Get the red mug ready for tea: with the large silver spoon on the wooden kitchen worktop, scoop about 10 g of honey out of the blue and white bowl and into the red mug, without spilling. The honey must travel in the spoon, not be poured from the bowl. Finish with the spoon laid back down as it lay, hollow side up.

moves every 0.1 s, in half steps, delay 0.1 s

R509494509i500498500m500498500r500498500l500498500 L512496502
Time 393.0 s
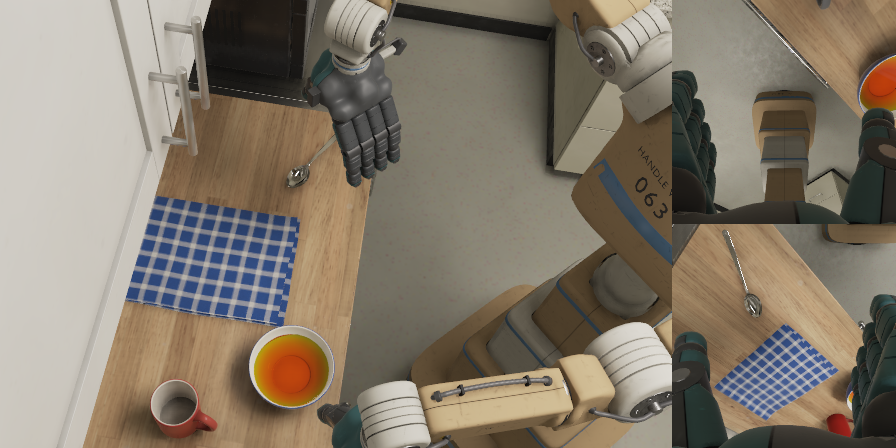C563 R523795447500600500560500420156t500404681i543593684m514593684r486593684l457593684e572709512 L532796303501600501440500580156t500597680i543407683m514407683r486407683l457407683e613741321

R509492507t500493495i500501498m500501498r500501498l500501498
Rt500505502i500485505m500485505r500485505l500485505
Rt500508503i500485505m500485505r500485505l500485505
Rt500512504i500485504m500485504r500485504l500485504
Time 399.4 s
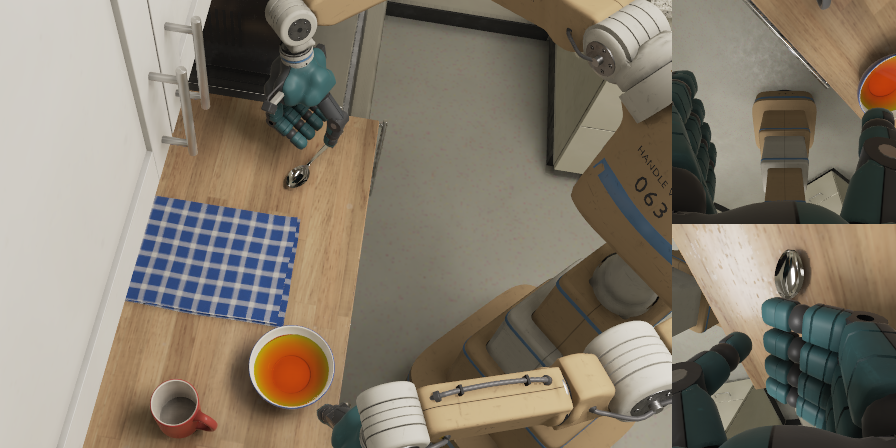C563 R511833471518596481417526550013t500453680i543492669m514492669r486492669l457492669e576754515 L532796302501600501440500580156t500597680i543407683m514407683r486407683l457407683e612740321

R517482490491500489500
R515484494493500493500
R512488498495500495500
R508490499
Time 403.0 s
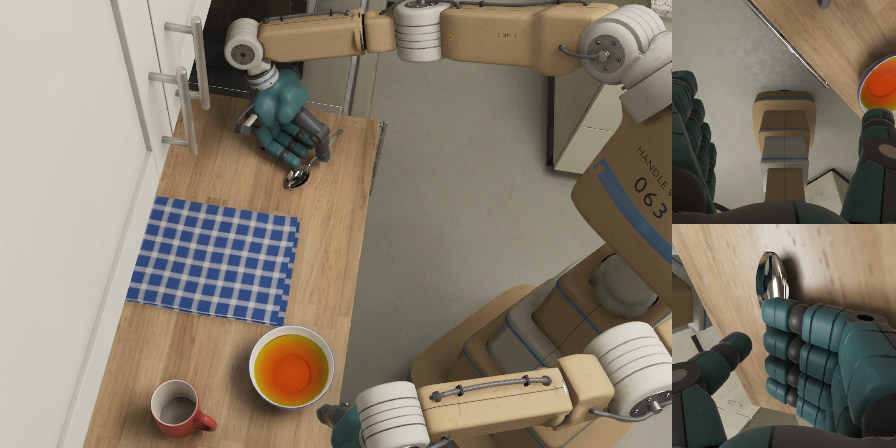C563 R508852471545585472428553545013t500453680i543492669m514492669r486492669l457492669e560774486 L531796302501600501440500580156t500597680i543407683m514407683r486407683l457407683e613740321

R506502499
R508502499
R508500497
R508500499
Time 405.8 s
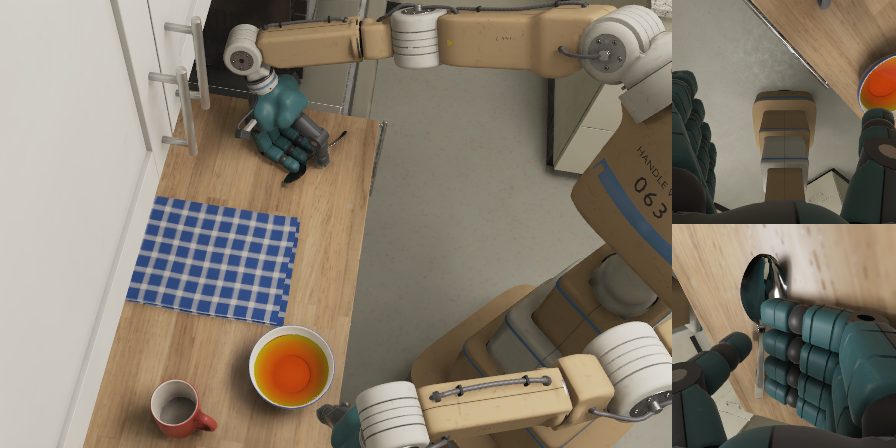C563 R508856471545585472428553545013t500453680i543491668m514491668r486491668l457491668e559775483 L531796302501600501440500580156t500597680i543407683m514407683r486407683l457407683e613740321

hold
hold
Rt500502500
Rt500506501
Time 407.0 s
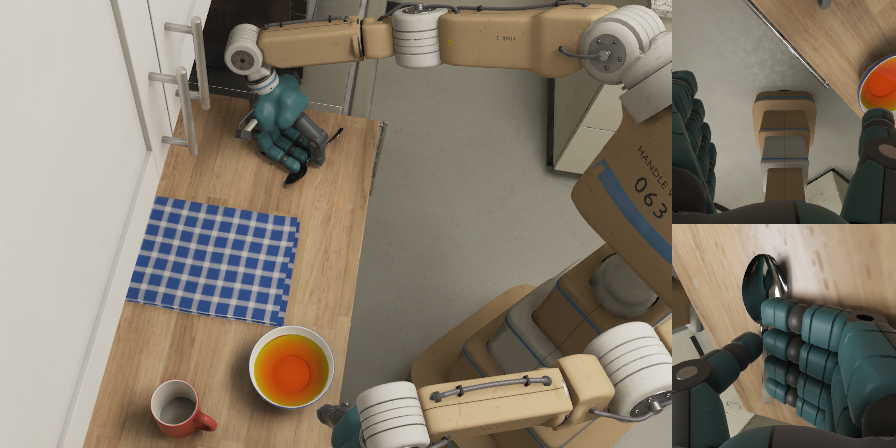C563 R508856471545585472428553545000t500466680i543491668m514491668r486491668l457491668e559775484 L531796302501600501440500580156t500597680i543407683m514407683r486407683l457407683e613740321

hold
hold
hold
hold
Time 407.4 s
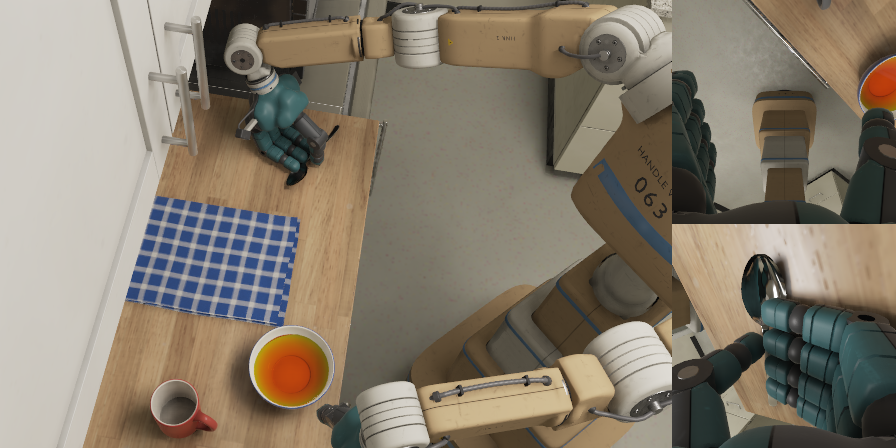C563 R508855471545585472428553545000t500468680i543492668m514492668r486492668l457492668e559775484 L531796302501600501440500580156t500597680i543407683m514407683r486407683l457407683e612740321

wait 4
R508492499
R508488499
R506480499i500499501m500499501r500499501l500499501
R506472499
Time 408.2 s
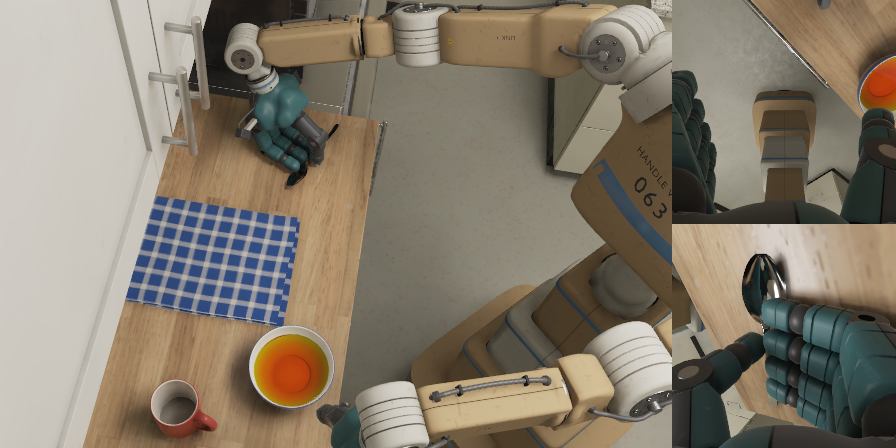C563 R508854471545585472428553545000t500469679i543492668m514492668r486492668l457492668e560774485 L531796303501600501440500580156t500597680i543407683m514407683r486407683l457407683e612740321

R508470499i500498501m500498501r500498501l500498501
R508472499i500498500m500498500r500498500l500498500
R508476499t500505499i500498499m500498499r500498499l500498499
R508484499i500499498m500499498r500499498l500499498
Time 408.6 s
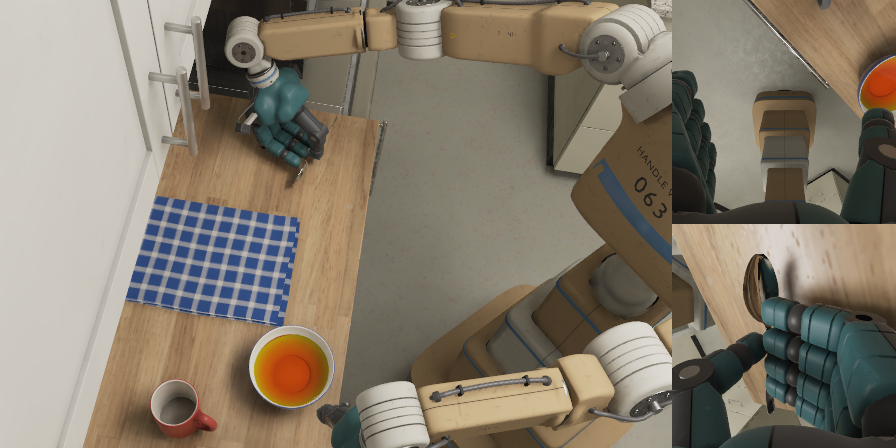C563 R508850471545585472428553545000t500470679i543491669m514491669r486491669l457491669e561773488 L531796302501600501440500580156t500597680i543407683m514407683r486407683l457407683e613740321

R506490501
hold
hold
hold
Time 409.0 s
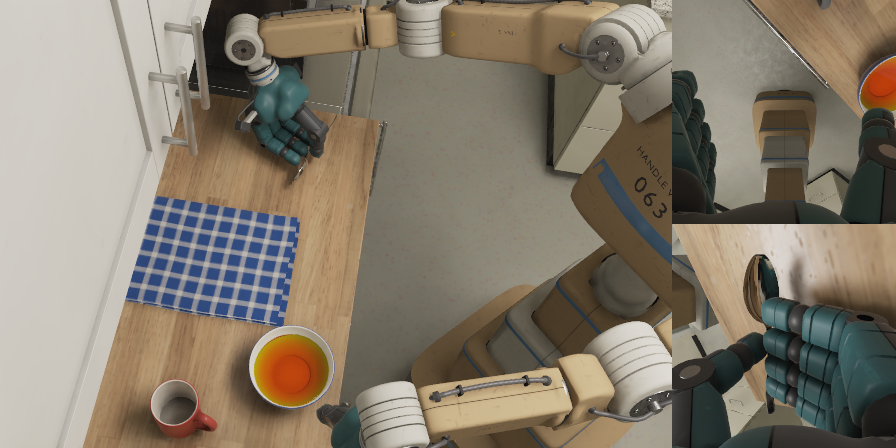C563 R508849471545585472428553545000t500471679i543492669m514492669r486492669l457492669e561773489 L531796302501600501440500580156t500597680i543407683m514407683r486407683l457407683e613740321

Rt500504501i500500499m500500499r500500499l500500499
Rt500505501i500499499m500499499r500499499l500499499
hold
Ri500498498m500497498r500498498l500498498
Ri500497498r500497498l500497498
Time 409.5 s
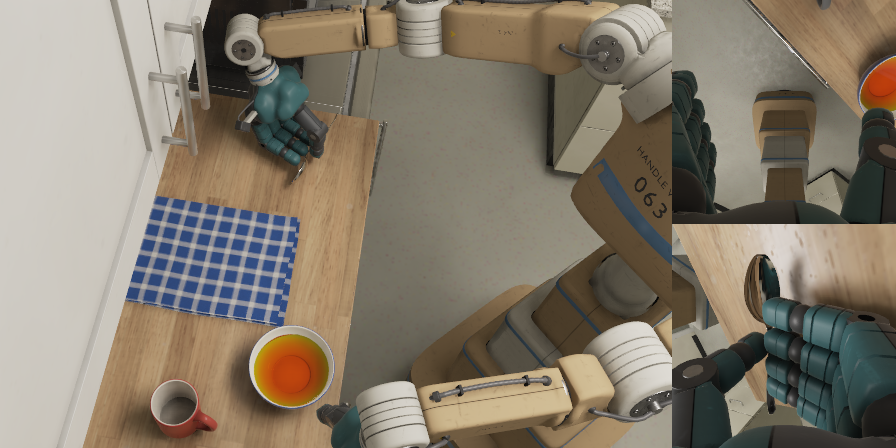C563 R508849471545585472428553545000t500472680i543492669m514492669r486492669l457492669e561773489 L531796302501600501440500580156t500597680i543407683m514407683r486407683l457407683e613740321

Ri500496497m500496497r500496497l500496497
Ri500495497m500495497r500495497l500495497
hold
hold
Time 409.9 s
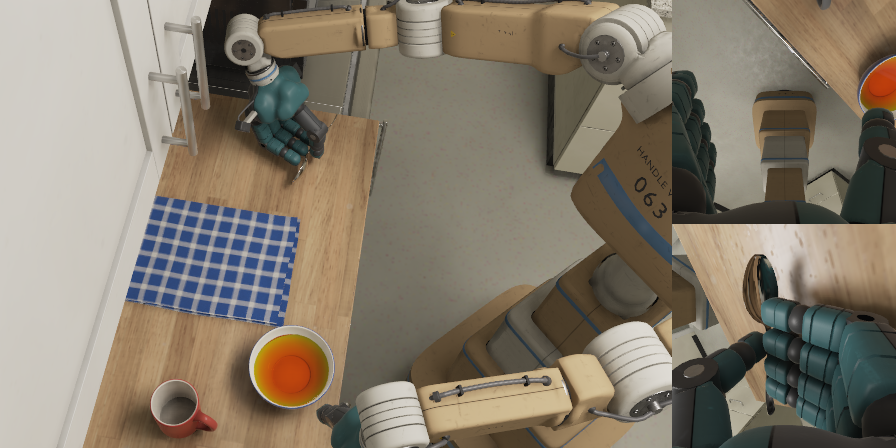C563 R508849471545585472428553545000t500471681i543491668m514491668r486491668l457491668e561773489 L531796302501600501440500580156t500597680i543407683m514407683r486407683l457407683e613740321

Rt500510498i500502502m500502502r500502502l500502502
Rt500511497i500504502m500504502r500504502l500504502
Ri500505503m500505503r500505503l500505503
hold
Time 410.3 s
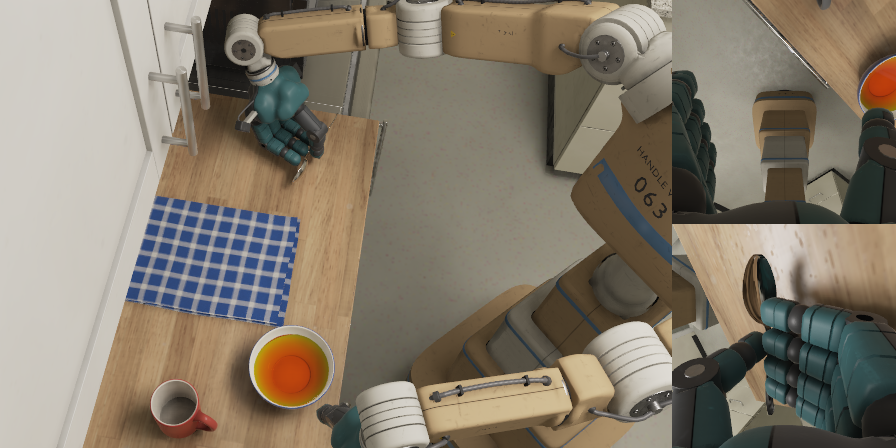C563 R508849471545585472428553545000t500472681i543492668m514492668r486492668l457492668e561773489 L531796302501600501440500580156t500597680i543407683m514407683r486407683l457407683e613740321

Ri500500501m500500501r500500501l500500501
Rt500507498i500496498m500496498r500496498l500496498
Rt500508498i500494496m500494496r500494496l500494496
hold
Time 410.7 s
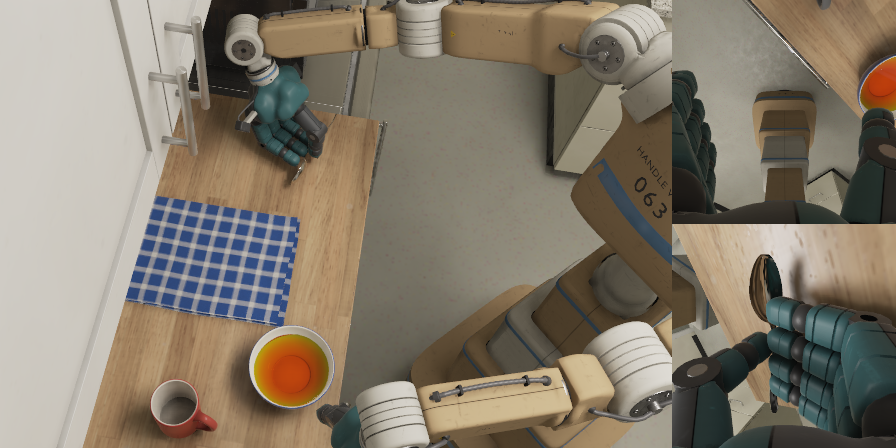C563 R508849471545585472428553545000t500475680i543495670m514495671r486495670l457495670e561773489 L531796302501600501440500580156t500597680i543407683m514407683r486407683l457407683e613740321

hold
Ri500494496m500494496r500494496l500494496
hold
hold
Rl500494496
Ri500494496m500494496r500494496
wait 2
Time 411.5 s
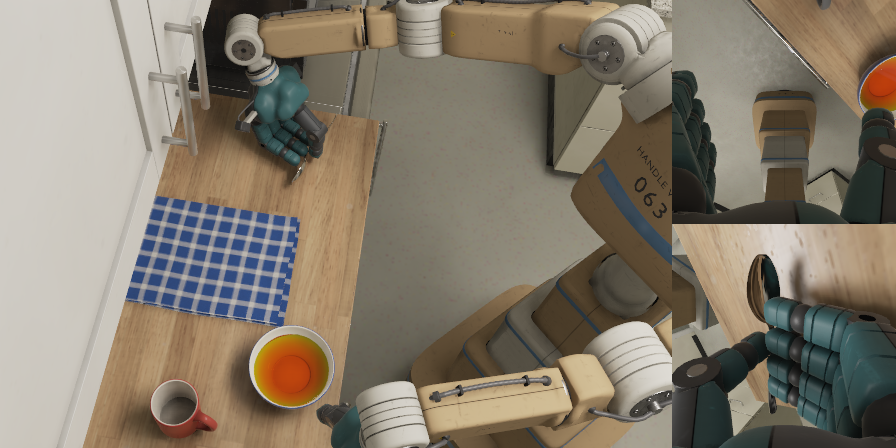C563 R508849471545585472428553545000t500474681i543494670m514494670r486494670l457493670e561773489 L531796302501600501440500580156t500597680i543407683m514407683r486407683l457407683e613740321

R503488490501498504500
R503480480503494508500
R501468464504486513500
R501458448506480519500
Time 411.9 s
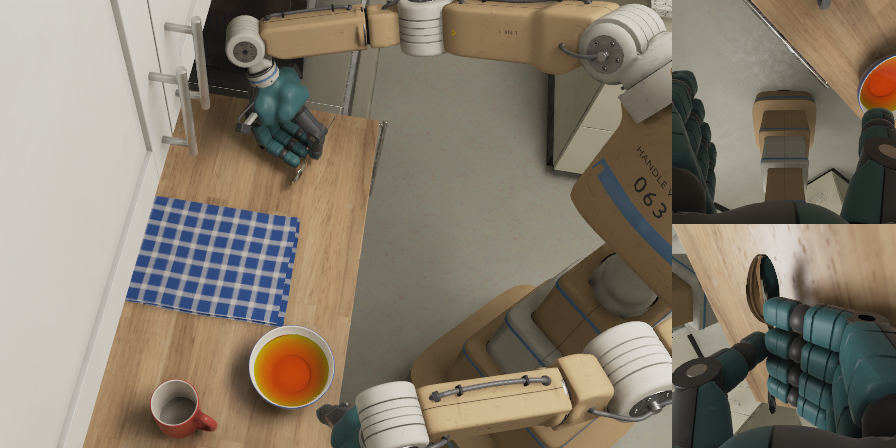C563 R508847469543586474426550544000t500474681i543493670m514493670r486493670l457493669e562773490 L531796302501600501440500580156t500597680i543407683m514407683r486407683l457407683e613740321

R498450435507478523500
R499448431505476523500 L514496502
R497450429503474525500
R497454429503474525500
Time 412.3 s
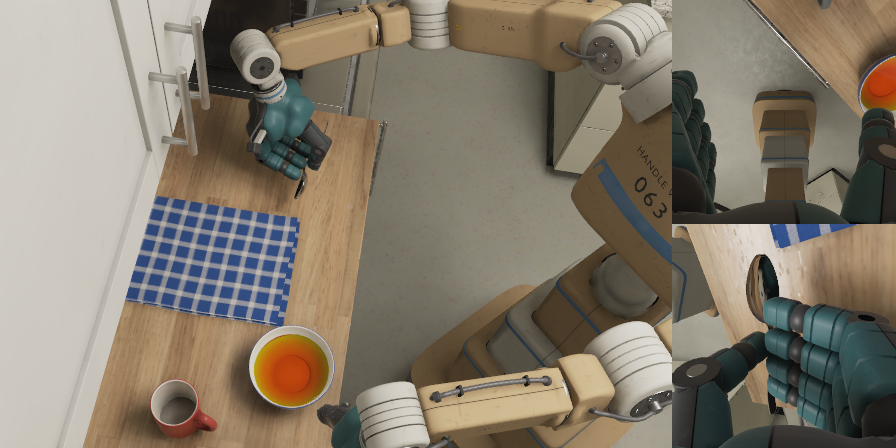C563 R506838456532594485412535532000t500474681i543493669m514493669r486493669l457493669e565773494 L532796302501600501440500580156t500597680i543407683m514407683r486407683l457407683e613740321

R497460431501474524500
R497466429499474526500
R497470429499474526500
R497474429499474526500
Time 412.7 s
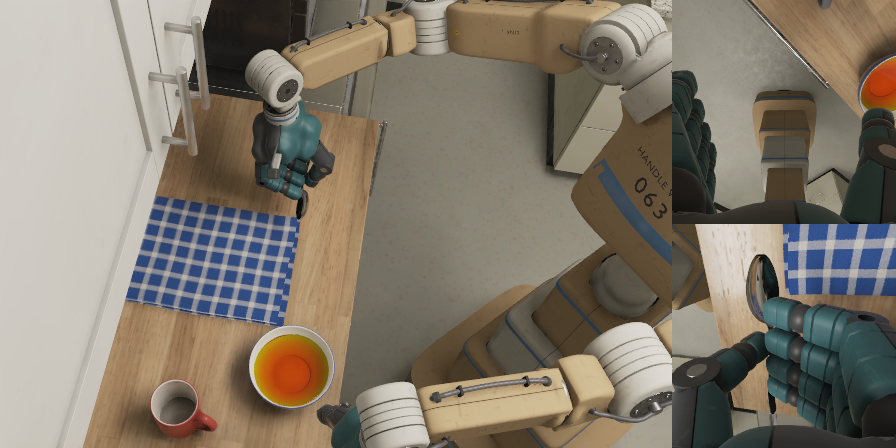C563 R504829438512599492401513511000t500474681i543493669m514493669r486493669l457493669e564776490 L531796302501600501440500580156t500597680i543407683m514407683r486407683l457407683e613740321

R497478429497474524500
R499482427495474524500
R499486427495474526500
R499490429495474526500
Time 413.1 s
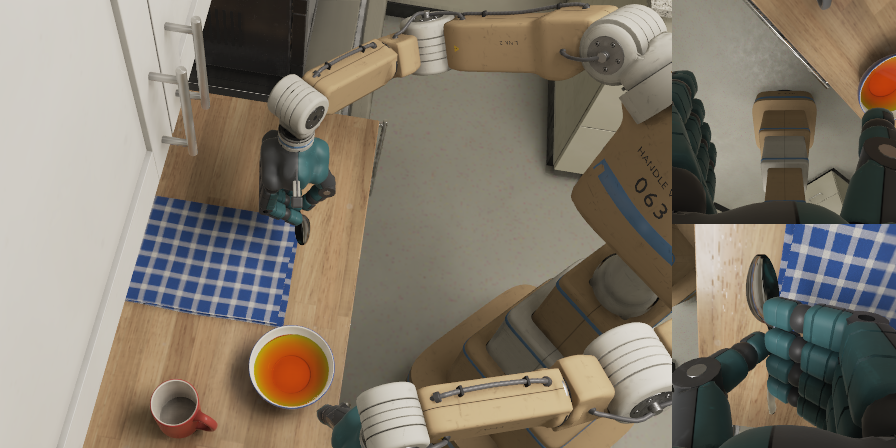C563 R502825422494599491401494491000t500474681i543493669m514493669r486493669l457493669e565783482 L531796302501600501440500580156t500597680i543407683m514407683r486407683l457407683e613740321

R497494429493474525500
R497496427491474525500
R499496427491474525500
R499496427489474525500
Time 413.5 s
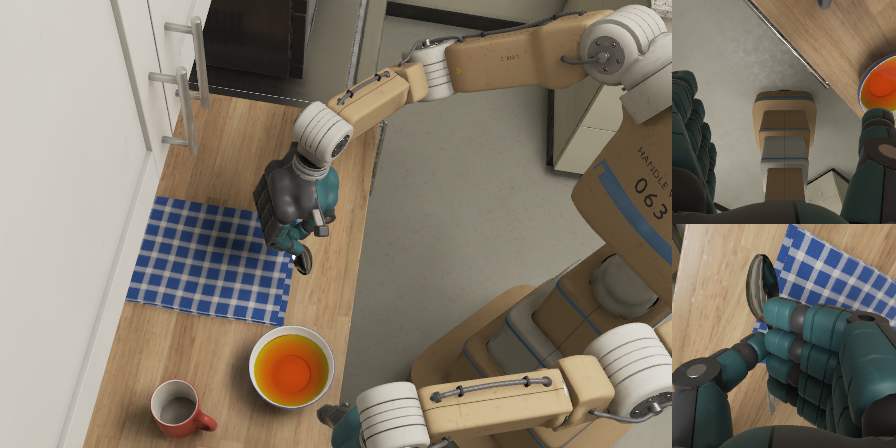C563 R500825406478596483407474473000t500474681i543493669m514493669r486493669l457493669e568792473 L531796302501600501440500580156t500597680i543407683m514407683r486407683l457407683e612740321

R499496429489474525500
R499498429487474525500
R499498427485472522500
R499500427485472522500
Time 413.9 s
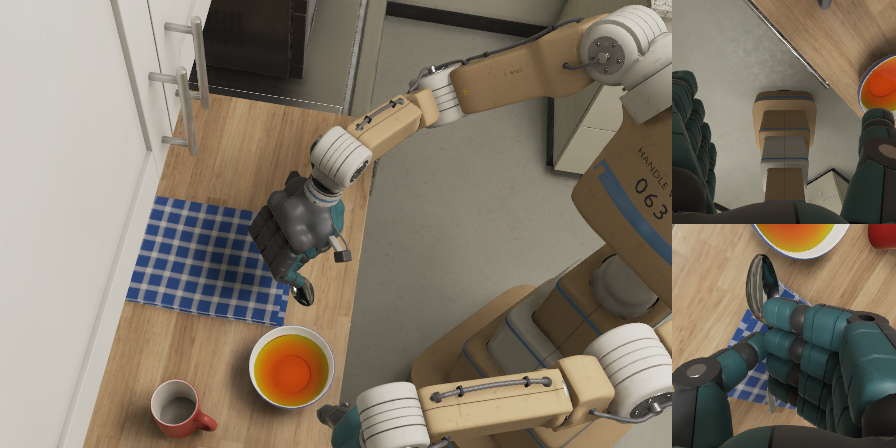C563 R499825390466589470421455458000t500474681i543493669m514493669r486493669l457493669e573799466 L532796302501600501440500580156t500597680i543407683m514407683r486407683l457407683e612740321

R499500427483474522500
R501500430481474520500
R501502430481474520500
R499502429479474520500
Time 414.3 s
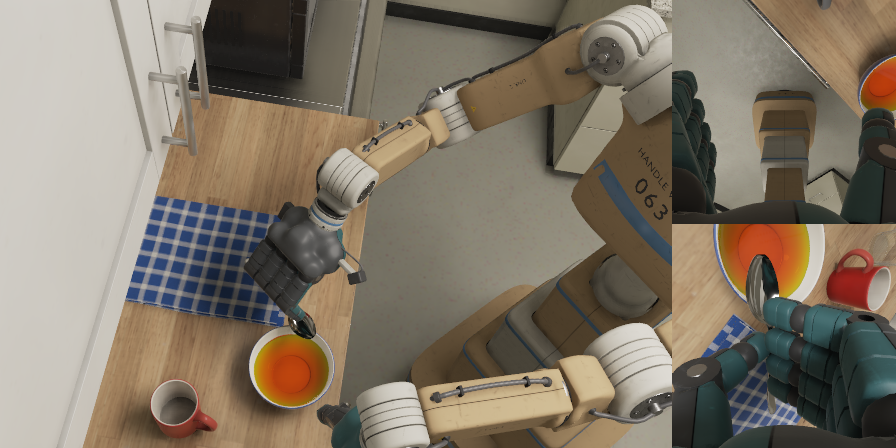C563 R498825375461580454437441450000t500474681i543493669m514493669r486493669l457493669e577803461 L531796302501600501440500580156t500597680i543407683m514407683r486407683l457407683e612740321

R501502434480476516500
R501500442482478514500
R501500458487484510500
R501498474491492505500
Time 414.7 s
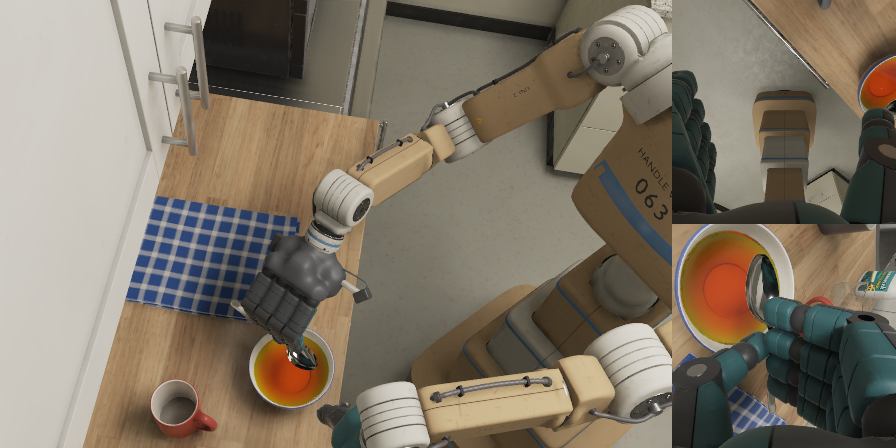C563 R497826359462567436457426449000t500474681i543493669m514493669r486493669l457493669e581807455 L531796302501600501440500580156t500597680i543407683m514407683r486407683l457407683e612740321

R504496488494496501500
R504496499
hold
hold
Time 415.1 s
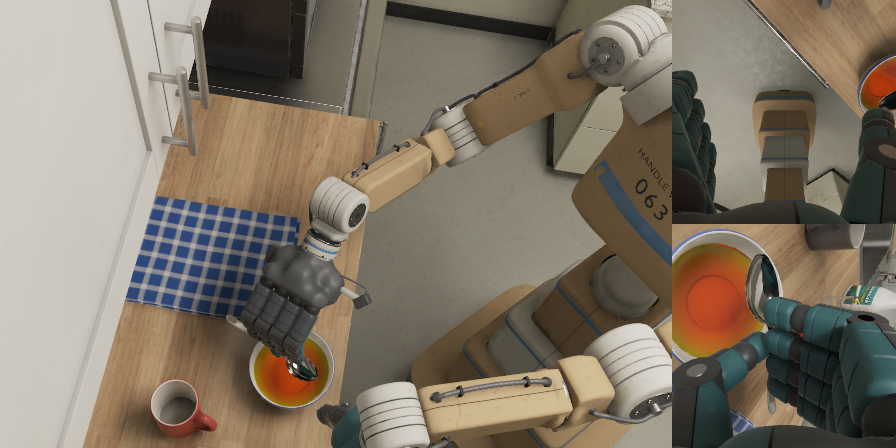C563 R497826356463564433459424450000t500474681i543493669m514493669r486493669l457493669e581807455 L531796302501600501440500580156t500597680i543407683m514407683r486407683l457407683e612740321

hold
hold
R502498500
hold
hold
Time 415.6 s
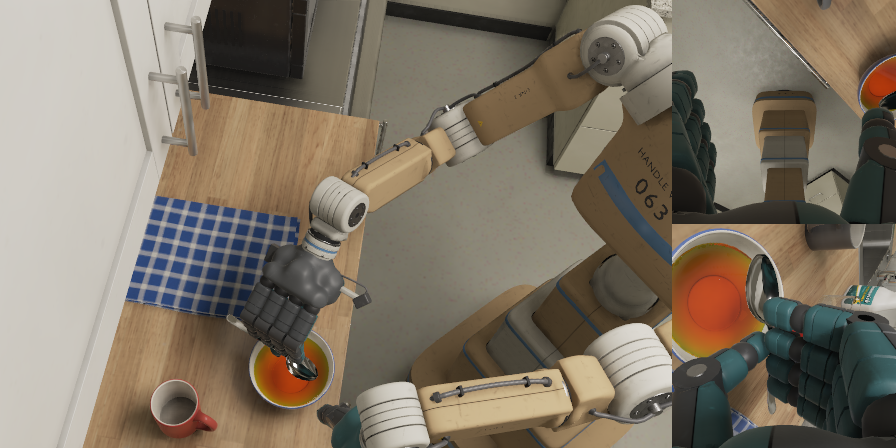C563 R497826356463564432459424450000t500474681i543493669m514493669r486493669l457493669e581807455 L531796302501600501440500580156t500597680i543407683m514407683r486407683l457407683e612740321

hold
R502506496505500505500
R501514492511502507500
R503514490517502512500
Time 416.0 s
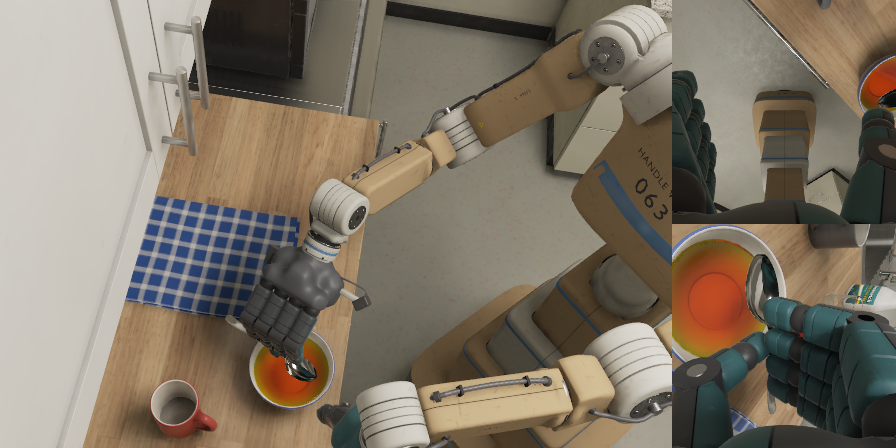C563 R496828356461565435461424447000t500474681i543493669m514493669r486493669l457493669e582808453 L531796302501600501440500580156t500597680i543407683m514407683r486407683l457407683e612740321

R505512491522502519500
R509506491523500523500
R511502491523500523500
R511502491523500525500
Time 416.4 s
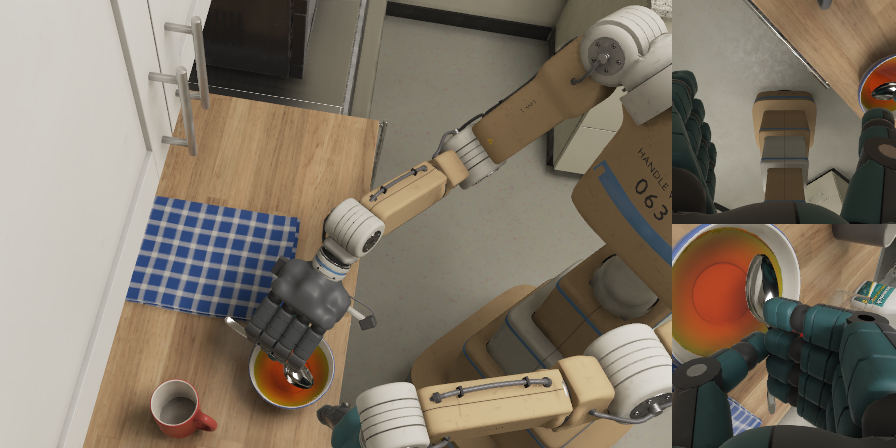C563 R497831354452568445471428437000t500474681i543493669m514493669r486493669l457493669e586810446 L531796302501600501440500580156t500597680i543407683m514407683r486407683l457407683e612740321

R511502491525500525500
R513502492523500523500
R513502490521502521500
R511502493516502516500
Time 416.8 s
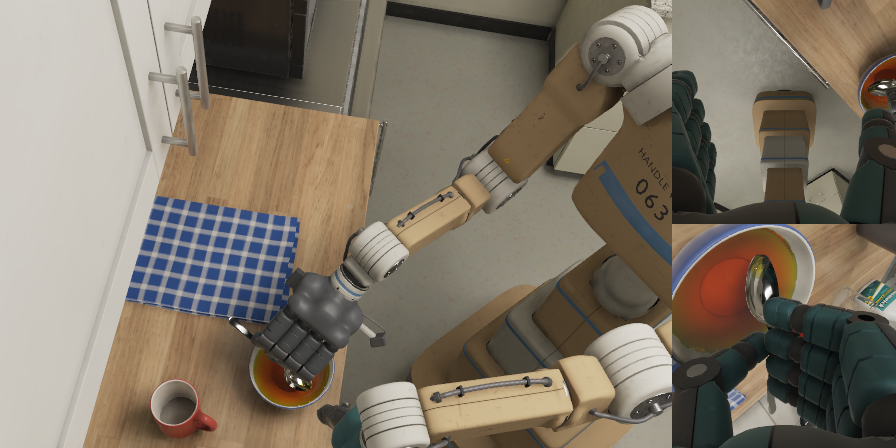C563 R498832353440567457483437425000t500474681i543493669m514493669r486493669l457493669e595814436 L532796302501600501440500580156t500597680i543407683m514407683r486407683l457407683e612740321

R509500495511500511500
R506498499505500507500
hold
hold
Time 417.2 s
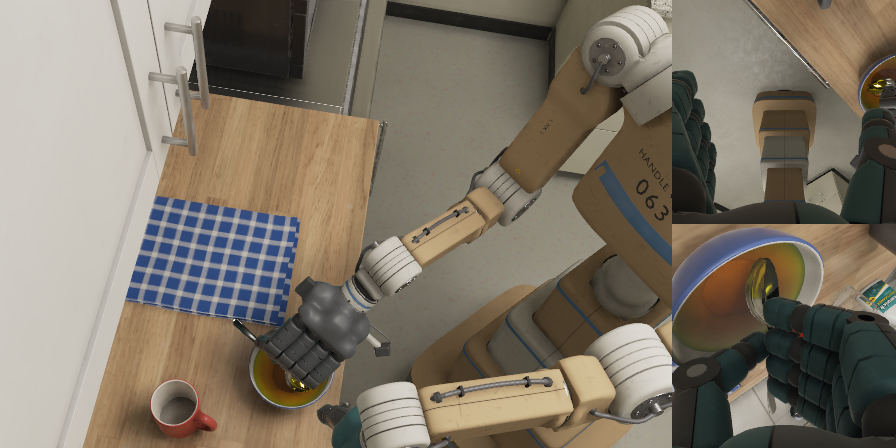C563 R499832352435566462487441420000t500474681i543493669m514493669r486493669l457493669e601815430 L532796302501600501440500580156t500597680i543407683m514407683r486407683l457407683e612740322

hold
R493490507479500479500
R486482516457500456500
R483474522449500445500
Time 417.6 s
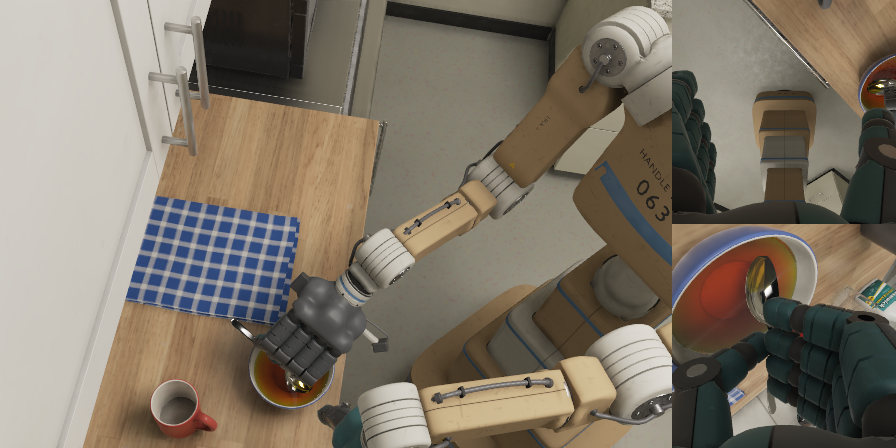C563 R498832353441567455480434427000t500474681i543493669m514493669r486493669l457493669e598814433 L532796302501600501440500580156t500597680i543407683m514407683r486407683l457407683e612740322

R486470518447500441500
R490462513449500443500
R495454507456500450500
R499460506470500464500i500498498m500498498r500498498l500498498
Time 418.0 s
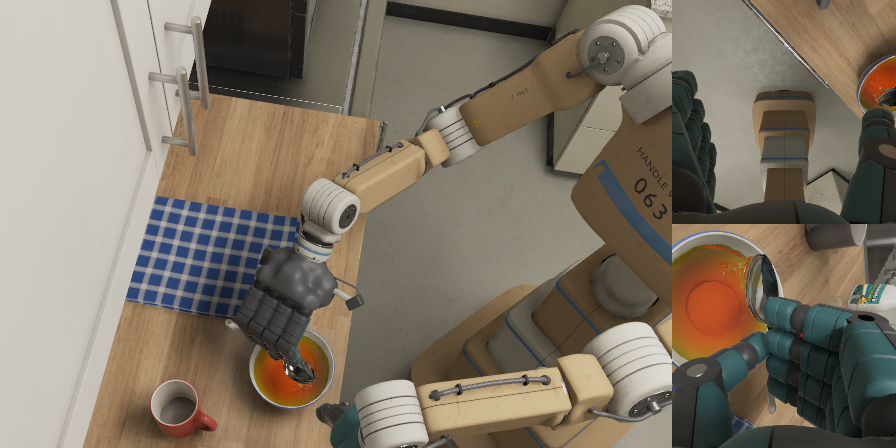C563 R495826355469564430450426455000t500474681i543493669m514493669r486493669l457493669e578805454 L531796303501600500440500580156t500597680i543407683m514407683r486407683l457407683e612740321

R502476502486500484500i500497497m500497497r500497497l500497497
R504490501495500495500i500496497m500496497r500496497l500496497
Ri500495496m500495496r500495496l500495496
Ri500494496m500494496r500494496l500494496
